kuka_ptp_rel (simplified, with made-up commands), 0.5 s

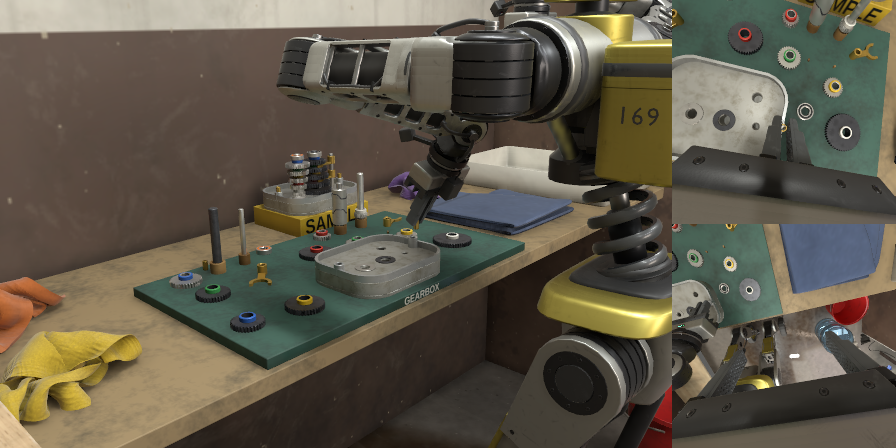R joints 123 72 -87 129 -59 110 -117, 280 -270 1139, 0 0 -100, 0 -100 0, 110. L joints 91 4 -111 117 -126 85 120, 358 -32 904, 50 -1 -87, 0 -100 1, 9. Torso joints 427. Base. Camera -356 856 1228, 69 -66 -28, -70 -72 -3

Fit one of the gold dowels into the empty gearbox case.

R: PTP_REL {A1 0.02, A2 -0.15, A3 0.02, A4 0.00, A5 0.06, A6 -0.03, A7 0.15}
L: PTP_REL {A1 -0.49, A2 0.89, A3 -0.89, A4 -0.15, A5 -1.09, A6 -0.87, A7 -0.35}
L: GRIP(0.0)
